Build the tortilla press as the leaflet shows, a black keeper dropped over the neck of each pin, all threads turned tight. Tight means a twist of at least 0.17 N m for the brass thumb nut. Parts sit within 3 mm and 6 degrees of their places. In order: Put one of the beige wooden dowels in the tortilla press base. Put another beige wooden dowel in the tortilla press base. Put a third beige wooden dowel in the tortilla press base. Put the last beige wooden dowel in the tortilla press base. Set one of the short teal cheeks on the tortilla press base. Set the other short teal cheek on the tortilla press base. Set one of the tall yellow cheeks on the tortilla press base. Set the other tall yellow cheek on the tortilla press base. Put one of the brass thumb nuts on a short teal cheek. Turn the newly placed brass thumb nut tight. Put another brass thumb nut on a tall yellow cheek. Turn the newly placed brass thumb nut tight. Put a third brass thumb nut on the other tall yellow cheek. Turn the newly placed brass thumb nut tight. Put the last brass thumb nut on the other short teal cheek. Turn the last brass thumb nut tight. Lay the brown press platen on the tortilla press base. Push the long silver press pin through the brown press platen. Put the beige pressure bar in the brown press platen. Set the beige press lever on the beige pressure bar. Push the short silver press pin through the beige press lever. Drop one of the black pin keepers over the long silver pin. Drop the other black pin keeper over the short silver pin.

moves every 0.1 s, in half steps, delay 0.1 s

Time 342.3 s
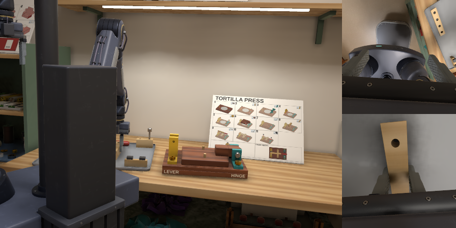C511 R447606590500600500600500497031e446481548 L369513508500600500563500578110e364466430

R526432488
R545422482
R559414477500502500500
R562414476
R563410478
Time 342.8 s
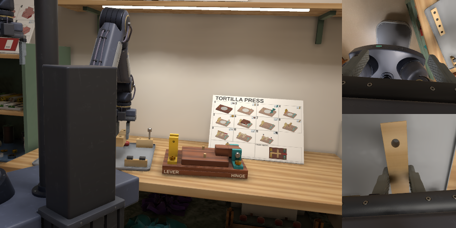C511 R455589587499600500600501496031e453473534 L369513508500600500563500578110e364466430

R563414478
R572424474
R582438470500502500500
R593460466
R597480465
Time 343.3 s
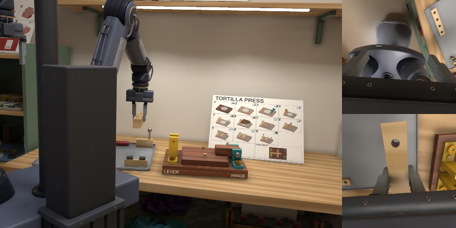C511 R474568581499600500600501495031e459468516 L369513508500600500563500578110e364466430

R603492464
R601498464
R603500464500502498500
R605502463
R603510464
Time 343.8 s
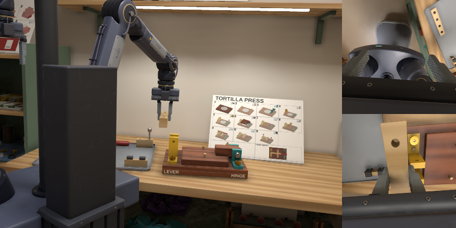C511 R501566572499600500600501494031e458469520 L369513508500600500563500578110e364466430

R601522464
R593534466
R593544466
R589548467502502498500
R578548471
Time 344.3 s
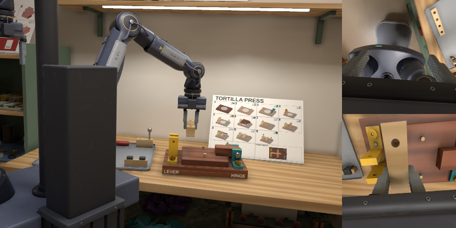C511 R527574563499600499600501494031e462479542 L369513508500600500563500578110e364466430

R553550479
R527546490
R507526496
R500506498500500500500
hold
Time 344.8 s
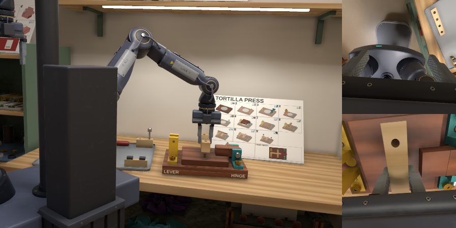C511 R540586559500600500600500493031e471490550 L369513508500600500563500578110e364466430

hold
R500508500
R500516502
R500518502
R500518500
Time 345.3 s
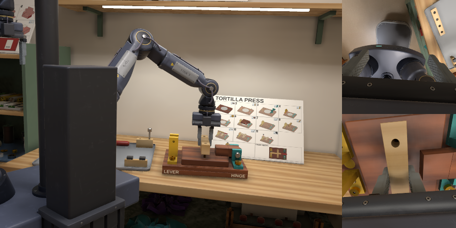C511 R540588559500600500600500493031e472491551 L369513508500600500563500578110e364466430

R498520498
R498526498
R500514498
hold
hold
hold
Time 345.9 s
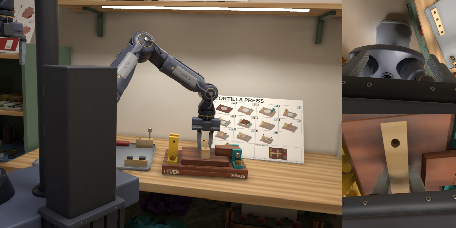C511 R540592559500600500600500493031e474493552 L369513508500600500563500578110e364466430

R500500498
R500500500502500500511
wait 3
R497492497
R497468497
R494444499500500500497
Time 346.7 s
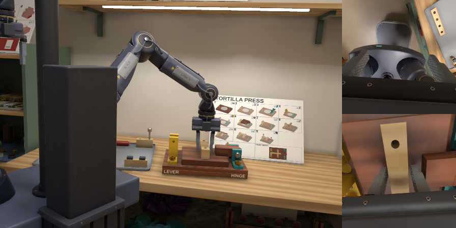C511 R540592560500600500600500493042e473493552 L369513508500600500563500578110e364466430

R470436513500510500500
R438438525500520500500
R415448534500526500500
R406458538500528500500
R400474542498530502500
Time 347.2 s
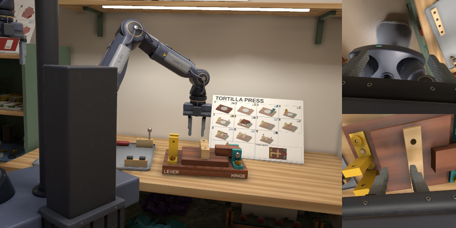C511 R529578564501600501598500481039e463481544 L369513508500600500563500578110e364466430

R399488542498530502500
R400496542500530500500
R399498544500530500500
R395498545500530502500
R399498542500530502500
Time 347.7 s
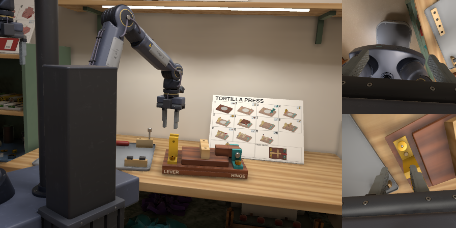C511 R502574576501600500589499455039e455472531 L369513508500600500563500578110e364466430

R399498542500530502500
R399498542500530502500
R397498542500530500500
R397498542500532500500e473502518
R397498544500532502500
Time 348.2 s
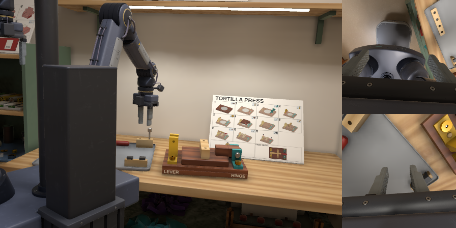C511 R475574588500600500574500433039e453471528 L369513508500600500563500578110e364466430

R399498544500530502500
R399498542500530500500
R397498542502530500500
R397498542502530502500
R400498542500528502500
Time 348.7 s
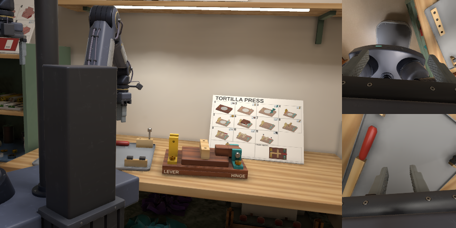C511 R447574601501600500552499415039e442472535 L369513508500600500563500578110e364466430

R399498542500528500500
R397498542500530500500
R399498542500530502500
R399500542502530502500
R400510542502530500500
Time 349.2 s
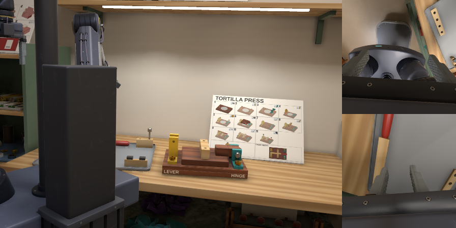C511 R420574613500600499527499404039e424479544 L369513508500600500563500578110e364466430

R404520541500528500500
R406532540500528502500
R418540536502526502500
R445546522502518500500
R473544510500510500500
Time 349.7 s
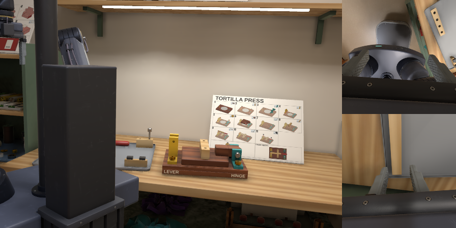C511 R395581624500600500501500400039e407492552 L369513508500600500563500578110e364466430

R492526502500504502500
R498508498
hold
hold
hold
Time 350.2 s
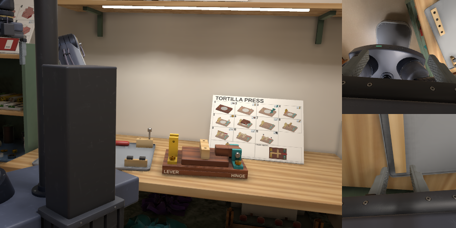C511 R391588625500600499496499400039e404497555 L369513508500600500563500578110e364466430

hold
R503496495
hold
R503496495
hold
hold
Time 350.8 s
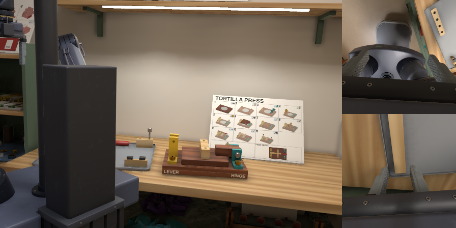C511 R391587625500600500497500400039e404496555 L369513508500600500563500578110e364466430

R500498498
R503506497
R507522496502500500500
R512534498
R514538497
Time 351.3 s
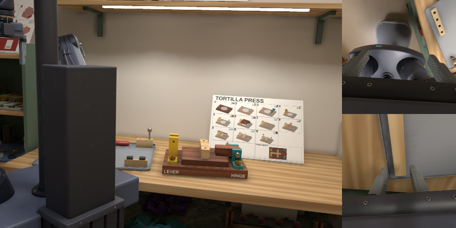C511 R392591625500600500497500400039e404497555 L369513508500600500563500578110e364466430

R514536497
R509536496
R507534496
R505530497
R503524497
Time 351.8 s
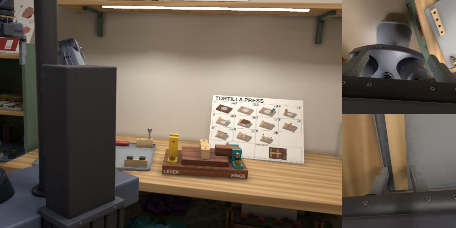C511 R395601625500600500497500400039e404501558 L369513508500600500563500578110e364466430

R502524498
R502524498
R500524498
R500518498
hold
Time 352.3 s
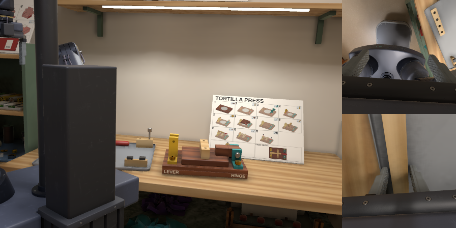C511 R395608625500600500497500400039e403504560 L369513508500600500563500578110e364466430

hold
R499498496502500500461
hold
R502498498500500500500
R502496498
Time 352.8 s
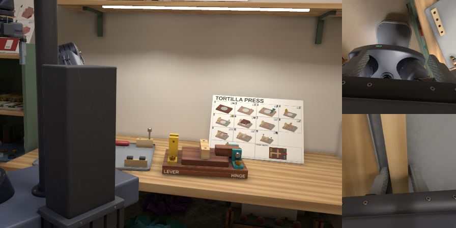C511 R395609625500600501497501400039e402505561 L369513508500600500563500578110e364466430

hold
hold
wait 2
R503474495
R510450492
R533432481
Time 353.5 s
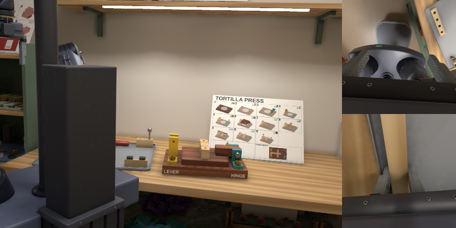C511 R395607625500600500497500400029e403504560 L369513508500600500563500578110e364466430

R555430470e525444466
R566424463
R567422461500502498500
R569422461
R571422460
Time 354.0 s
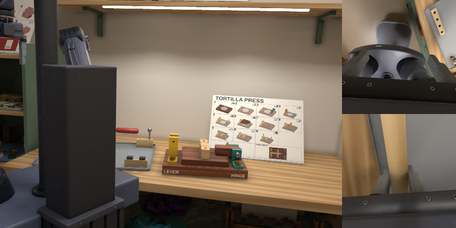C511 R409589618500600501496501400029e412488551 L369513508500600500563500578110e364466430

R571426460
R577428457
R584440453
R590456452
R594472449498502500500
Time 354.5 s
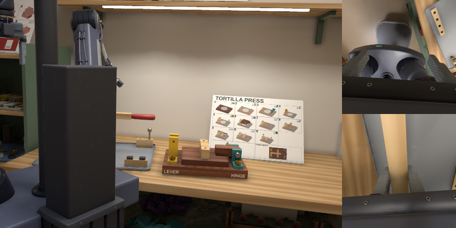C511 R428570608500600501496501400029e428475538 L369513508500600500563500578110e364466430

R595484447
R595492447500502498500
R597496447
R595496449
R595498449
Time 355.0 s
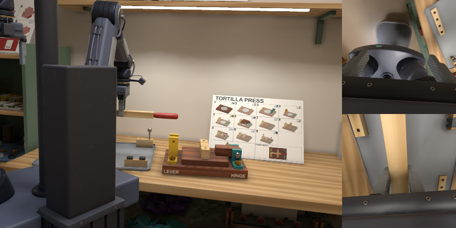C511 R454567594500600501494501400029e449469526 L369513508500600500563500578110e364466430

R599498446
R597498447
R595498447
R595500447500502498500e550512455
R597504447e542512458
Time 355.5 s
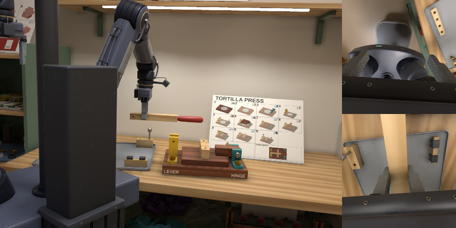C511 R480567581499600501494501400029e470471512 L369513508500600500563500578110e364466430

R597506449e535512464
R594506449e532512469
R595506449e535516470
R592508450500502498500e535518472
R584510453
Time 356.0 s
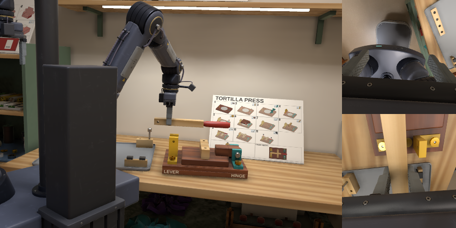C511 R506569568499600501494501400029e481475502 L369513508500600500563500578110e364465430

R559522469
R531530483
R509522494
hold
hold
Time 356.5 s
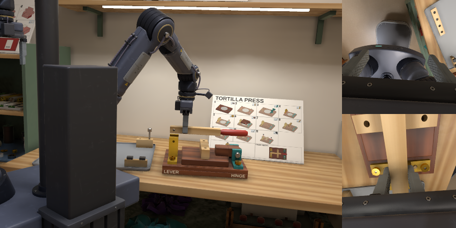C511 R520575561500600500493500400029e488479499 L369513508500600500563500578110e364465430

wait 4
R498498500
hold
hold
hold
R502506498
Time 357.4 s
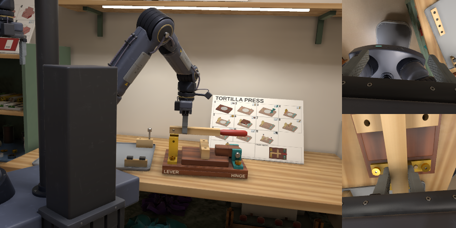C511 R519575561500600500493500400029e488479499 L369513508500600500563500578110e364465430

R503516495
R503520495
R500518498500500498500
R500518498
R498522498
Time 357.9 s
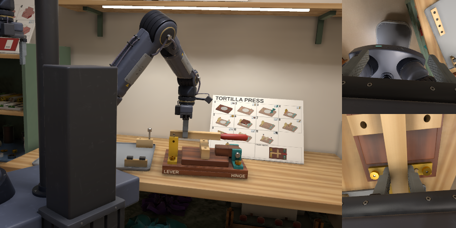C511 R520580561500600500493500400029e490481500 L369513508500600500563500578110e364465430

R500524498
R500522500
R500512498
hold
hold
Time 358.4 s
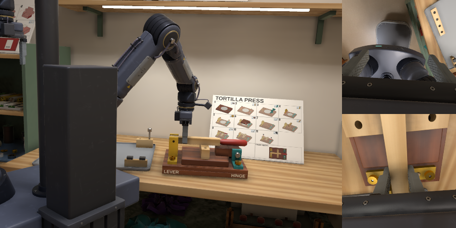C511 R520585561501600500493500400029e493483501 L369513508500600500563500578110e364465430

R500498498
hold
R500496498
R500496498500500500511
hold
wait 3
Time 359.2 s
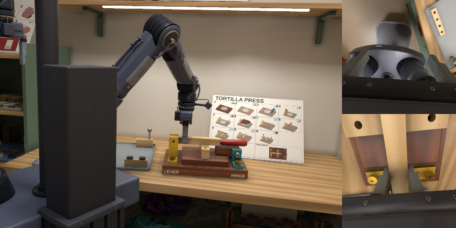C511 R520585561500600500493500400029e493483501 L369513508500600500563500578110e364465430

hold
R498494498
R498472498
R495450505500498502500
R480448533501498512500
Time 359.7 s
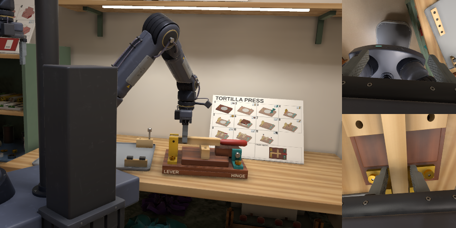C511 R520583561500600500493500400040e492482501 L369513508500600500563500578110e364465430

R465460565501500524500
R453472588503500534500
R450480592504498536500
R447486597504498536500
R445492598501498535500
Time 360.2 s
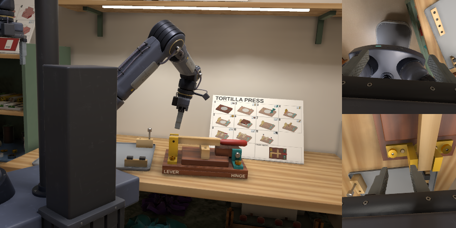C511 R511573578478598502494500400040e499489508 L369513508500600500563500578110e364465430

R447496597501498535500
R447498597504498536500
R447502597504500536500
R450506592503500534500
R450514592501498535500
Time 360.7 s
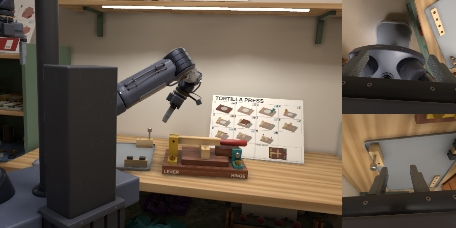C511 R497572604448585502495500400040e508509528 L369513508500600500563500578110e364465430

R456520583503498532500
R469530556503500522500
R485534524502500510500
R495522505
R500508500
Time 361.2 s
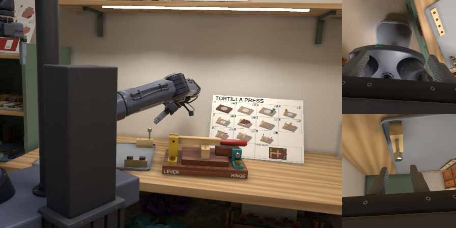C511 R488579622430571502497500400040e507529546 L369513508500600500563500578110e364465430

hold
hold
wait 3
R501498496
hold
hold
